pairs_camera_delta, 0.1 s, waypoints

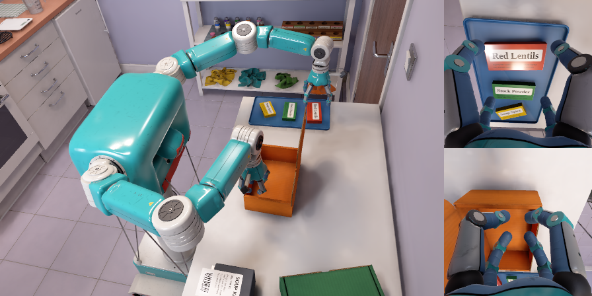R 102 117 1061, 17 65 74, -49 -60 64, 31, tips 0 -23 123, 21 0 122, 0 21 122, -21 0 122. L 380 -206 1380, 10 70 71, 58 54 -61, 107, tips 0 60 124, 60 0 124, 0 -61 124, -60 0 124. Base. Camera 973, -11 -70 -71

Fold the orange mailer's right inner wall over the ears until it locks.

R: position x=+12 y=-16 z=+12 rotation rx=+0.6 ry=+0.5 rz=-0.6 grip=-3 thumb thumb_x=+0 thumb_y=+1 thumb_z=+1 index index_x=-1 index_y=+0 index_z=+1 middle middle_x=+0 middle_y=-1 middle_z=+1 ring ring_x=+1 ring_y=+0 ring_z=+1 | L: position x=+1 y=+0 z=+0 rotation rx=-0.1 ry=-0.4 rz=-0.3 grip=+1 thumb thumb_x=+0 thumb_y=-1 thumb_z=+0 index index_x=-1 index_y=+0 index_z=+0 middle middle_x=+0 middle_y=+1 middle_z=+0 ring ring_x=+1 ring_y=+0 ring_z=+0 | base forward=+0 left=+0 turn_left=+0.0
